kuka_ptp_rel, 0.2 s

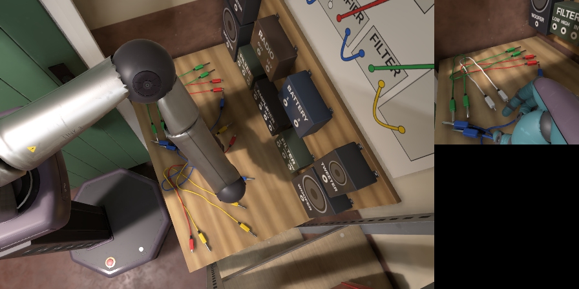R joints -5 78 -34 87 -94 -86 69, 458 19 80, -49 41 -77, 64 77 0, 12, tips 15 28 124, 15 66 125, 6 44 74, -10 40 66, -22 39 59. Torso joints 840. Base. Camera 404 -233 892, 15 27 -95, 92 -38 4

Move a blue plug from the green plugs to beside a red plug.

PTP_REL {A1 -0.85, A2 0.92, A3 -0.61, A4 -2.57, A5 -3.91, A6 -1.83, A7 -1.76}
GRIP(12.0)
